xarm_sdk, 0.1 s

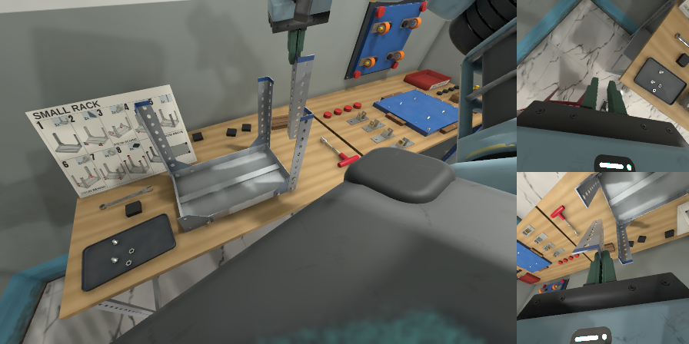R 488 -406 417, 18 -23 -96, 45 88 -13, 2. L 409 419 242, 33 8 -94, 25 -97 0, 18. Base. Head -35 49. Camera 127 -45 576, 54 -38 -75, -58 -82 0
right.set_servo_cartesian([487.8, -405.6, 417.2, -172.1, 15.2, 155.0])
right.set_gripper_position(15)
left.set_servo_cartesian([409.1, 418.9, 241.6, 179.8, -20.1, 14.5])
left.set_gripper_position(138)
base.move(0.0, 0.0, 0.0)
head.move(-35.3, 48.7)

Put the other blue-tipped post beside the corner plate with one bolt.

right.set_servo_cartesian([472.6, -358.8, 422.8, -171.1, 14.0, 152.5])
right.set_gripper_position(0)
left.set_servo_cartesian([408.8, 419.1, 241.6, 179.8, -20.1, 14.5])
base.move(-0.2, 0.0, 0.0)
